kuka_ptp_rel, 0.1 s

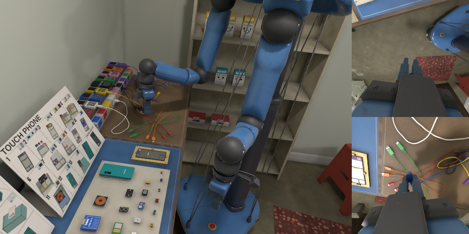R joints -15 4 109 0 -113 13, 437 -118 107, 0 -1 -100, 4 -100 1, 15. L joints 46 2 113 0 -115 -92, 325 468 112, 0 0 -100, -72 -70 0, 13. Torso joints 786. Base. Camera 656 936 792, -28 -78 -55, -96 28 8

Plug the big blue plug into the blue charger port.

R: PTP_REL {A1 -1.91, A2 2.00, A3 -2.55, A4 0.07, A5 0.58, A6 -3.00}
R: GRIP(0.0)
